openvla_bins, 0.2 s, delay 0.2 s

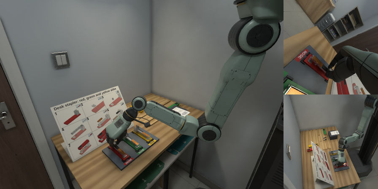R -143 261 756, -22 76 61, -75 27 -60, 0, tips 20 43 149, 22 70 150, 8 53 80, -13 50 72. Base. Camera 1383, -2 -91 -41

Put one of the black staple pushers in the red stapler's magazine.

128 129 129 122 130 123 0 128 128 128 128 128 128 128 128 128 128 128 128 128 128 128
